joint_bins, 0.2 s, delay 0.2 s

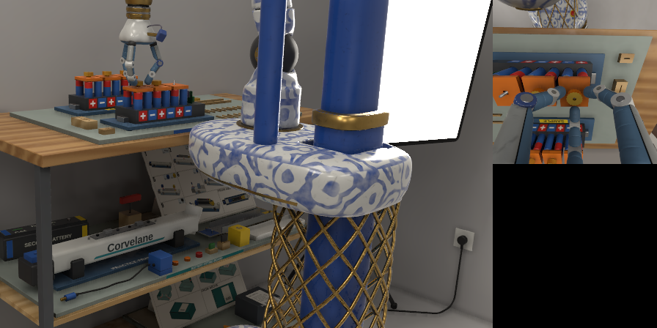R joints -15 7 10 121 -2 52 -35, 382 147 990, 0 0 -100, 49 87 0, 33, tips 0 -25 147, 21 12 146, -21 12 147. Torso joints 518. Base. Camera -907 1133 1186, 65 -72 -24, -73 -68 5

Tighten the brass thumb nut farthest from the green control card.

119 128 118 128 130 128 40 59 128 128 128 128 128 128 128 128 128 128 128 128 128
